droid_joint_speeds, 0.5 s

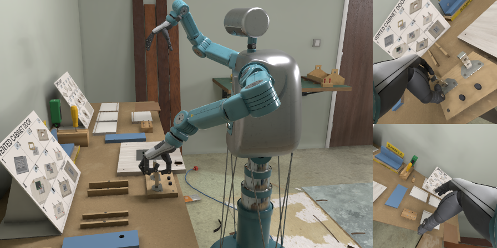R joints 108 42 -51 97 73 -112 45, 502 -242 448, 0 0 -100, 100 0 0, 96, tips 15 -12 123, 21 106 124, 4 106 125. L joints 43 94 -64 125 37 -47 72, 401 435 66, 0 0 -100, -97 -25 0, 19, tips 17 -23 106, 17 -71 107, 6 -44 74. Torso joints 321. Base. Camera 189 1550 602, 9 -95 -29, -100 -10 1

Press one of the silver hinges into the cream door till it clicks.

[0.00, 0.00, 0.00, 0.00, 0.00, 0.00, 0.00, 0.03, 0.000, 0.010, 0.002, 0.000, -0.010, 0.002, 0.000, -0.010, 0.000, 0.00, 0.00, 0.00, 0.00, 0.00, 0.00, 0.00, 0.88, 0.002, -0.010, 0.000, 0.000, 0.008, 0.000, 0.000, 0.000, 0.000, 0.000, 0.000, 0.000, 0.000]
